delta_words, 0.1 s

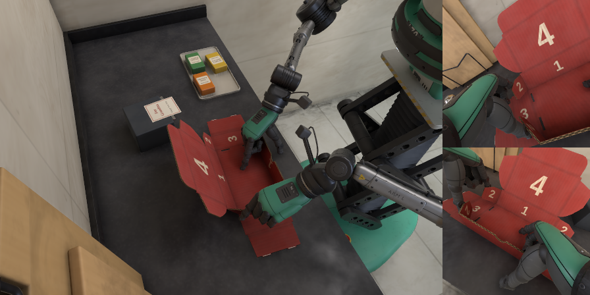R 111 732 531, 18 93 -33, -89 1 -45, 71, tips 15 -10 122, 15 108 123, 6 44 74, -10 40 66, -21 39 59. L 97 701 359, -16 98 9, 92 11 37, 64, tips 14 7 124, 15 -101 125, 6 -43 74, -10 -40 66, -21 -39 60. Base. Camera 743, 0 79 61, 100 0 0

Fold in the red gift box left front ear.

R right 2 down 10 away 2 tipaway 1 tipright 1 close 15t497503501i497497500m500500499r500500500l501500499 L left 5 down 5 away 30 tipaway 1 cw 5 tipright 2 close 2t502498501i500500500m500500501r500500500l500500501 B500500500
